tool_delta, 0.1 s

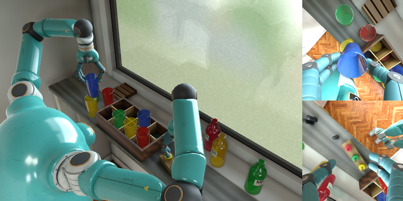R 90 741 657, 1 100 -2, -100 1 4, 69, tips 0 -44 146, 12 42 146, -12 43 146. L -270 710 1056, 0 100 0, 100 0 -4, 48, tips 0 33 146, 12 -32 146, -12 -33 147. Base. Camera 1868, -1 62 78, 100 1 0

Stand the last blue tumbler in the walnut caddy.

R500500500500500500501t500500500i500500500m500500500 L462546499499500500485t500492498i500506499m500507499 B500500500
